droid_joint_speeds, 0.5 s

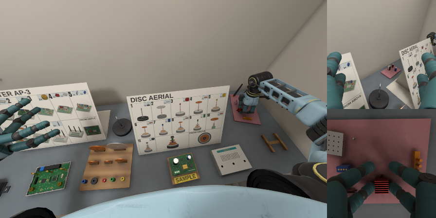R joints 49 66 -62 69 -112 80 22, 458 -546 879, -7 -19 -98, -94 33 0, 19, tips 19 -17 131, 19 18 131, -19 18 131, -19 -18 131. L joints -27 16 59 140 -64 77 -134, 339 301 1181, 71 -70 -7, -70 -71 7, 112, tips 19 66 131, 19 -66 131, -19 -66 131, -19 66 131. Torso joints 765. Base. Camera 124 -11 1455, 57 -8 -81, -14 -99 0

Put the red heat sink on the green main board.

[0.00, 0.00, 0.00, 0.00, 0.00, 0.00, -0.01, 0.85, 0.000, 0.000, 0.001, 0.000, -0.002, 0.000, 0.000, -0.001, 0.000, 0.000, 0.001, 0.000, 0.00, 0.00, 0.00, 0.00, 0.00, 0.00, 0.00, 0.00, 0.000, 0.000, 0.000, 0.000, 0.000, 0.000, 0.000, 0.000, 0.000, 0.000, 0.000, 0.000, 0.000, 0.000, 0.000, 0.000]
